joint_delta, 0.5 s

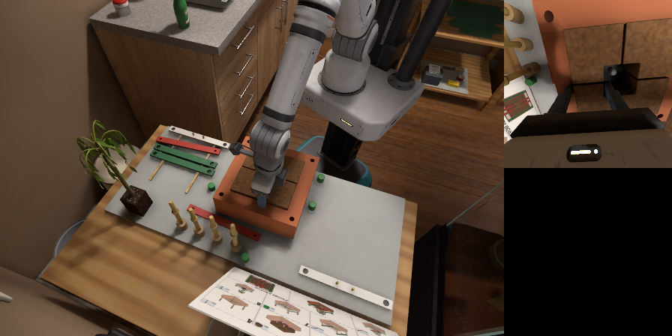R joints -14 35 108 0 37 -100, 557 121 109, 0 0 -100, -91 -41 0, 64. Torso joints 489. Camera 857 387 797, -39 -42 -82, -72 70 -1

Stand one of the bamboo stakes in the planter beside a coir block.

R500472486501541500464
